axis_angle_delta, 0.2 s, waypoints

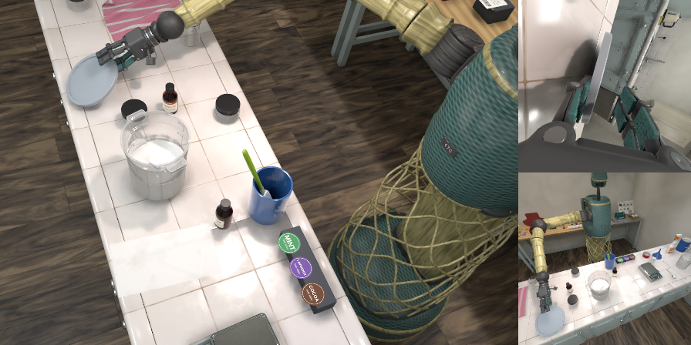R 952 -741 109, 88 -4 -47, 47 -1 89, 49. Camera 1169 494 1359, -33 -46 -83, -90 42 12

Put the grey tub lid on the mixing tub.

position: -0.1 0.1 -0.1; rotation: -0.14 0.98 -0.16 0.3
